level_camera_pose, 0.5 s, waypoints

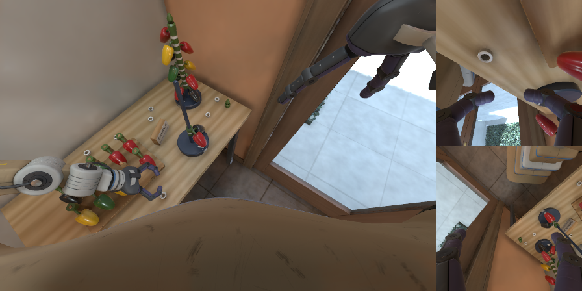R 186 200 199, -1 99 15, -100 0 -9, 126, tips 0 -75 146, 0 74 147. L -216 588 149, 53 83 19, -34 0 94, 39, tips 0 28 130, 0 -28 130. Base. Camera 1436, 0 89 45, 100 0 0
R547550300499599515400500491126t500500500i500500500 L446647287553583519466500594039t500500500i500500500 B500500500

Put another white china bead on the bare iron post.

L443654275554581523461500592040i500499500
